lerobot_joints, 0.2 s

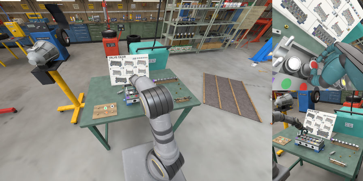R joints -22 21 -20 101 -20 27 43, 565 7 112, 0 0 -100, 92 -38 0, 11, tips 14 22 91, 15 54 92, 5 38 52. Torso joints 536. Base. Camera 19 139 652, 69 -18 -70, -24 -97 0
{"j1.pos": -22.0, "j2.pos": 21.0, "j3.pos": -20.1, "j4.pos": 101.2, "j5.pos": -20.5, "j6.pos": 27.2, "j7.pos": 43.3, "grip.pos": 13, "thumb_x.pos": 14.3, "thumb_y.pos": 22.4, "thumb_z.pos": 90.9, "index_x.pos": 14.8, "index_y.pos": 53.8, "index_z.pos": 92.3, "middle_x.pos": 5.5, "middle_y.pos": 37.9, "middle_z.pos": 52.3, "t1.pos": 535.9, "forward.pos": 0.0, "left.pos": 0.0, "turn_left.pos": 0.0}

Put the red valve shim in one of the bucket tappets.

{"j1.pos": -21.2, "j2.pos": 21.5, "j3.pos": -19.8, "j4.pos": 101.7, "j5.pos": -20.1, "j6.pos": 25.9, "j7.pos": 42.5, "grip.pos": 0, "thumb_x.pos": 14.3, "thumb_y.pos": 27.1, "thumb_z.pos": 88.7, "index_x.pos": 16.0, "index_y.pos": 47.4, "index_z.pos": 89.6, "middle_x.pos": 5.5, "middle_y.pos": 37.4, "middle_z.pos": 53.0, "t1.pos": 535.9, "forward.pos": 0.0, "left.pos": -0.1, "turn_left.pos": 0.0}
